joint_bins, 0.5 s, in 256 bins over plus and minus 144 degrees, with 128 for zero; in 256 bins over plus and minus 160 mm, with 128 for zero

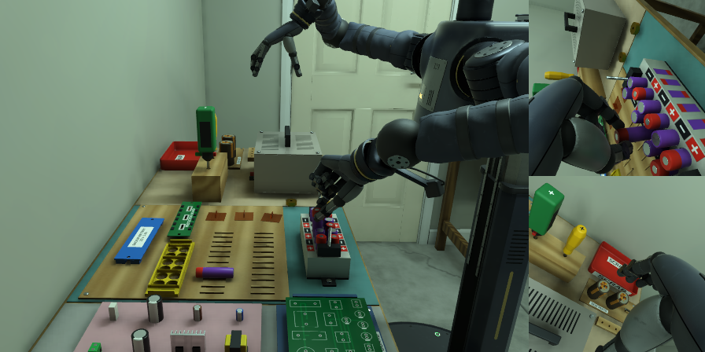R joints 100 47 -71 121 -106 98 -110, 484 -155 287, 0 0 -100, 100 0 0, 96, tips 15 -12 123, 21 106 124, 4 106 125, -13 107 122, -28 104 102. L joints 62 103 -83 133 118 -26 -95, 385 305 94, 58 -2 -82, -4 100 -5, 6, tips 15 -31 125, 15 -60 126, 7 -44 68, -10 -41 60, -21 -40 54. Torso joints 688. Base. Camera 443 1026 430, 6 -93 -35, -100 -6 1

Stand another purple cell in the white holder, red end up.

128 128 128 128 128 128 128 255 128 128 128 128 128 128 128 128 128 128 128 128 128 128 128 128 128 127 129 128 130 126 0 128 128 128 128 128 128 128 128 128 128 128 128 128 128 128 128 128 128 128
